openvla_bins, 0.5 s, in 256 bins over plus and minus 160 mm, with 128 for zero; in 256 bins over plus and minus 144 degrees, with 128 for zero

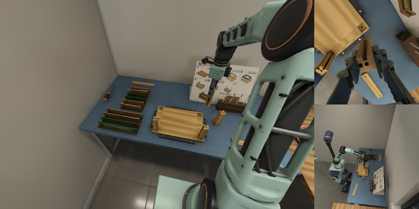R 309 -69 676, 11 65 75, 58 -65 49, 27. Base. Head 12 48. Camera 694, 0 -67 -74

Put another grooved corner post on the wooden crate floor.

116 172 183 128 116 113 0 128 128 128 128 128
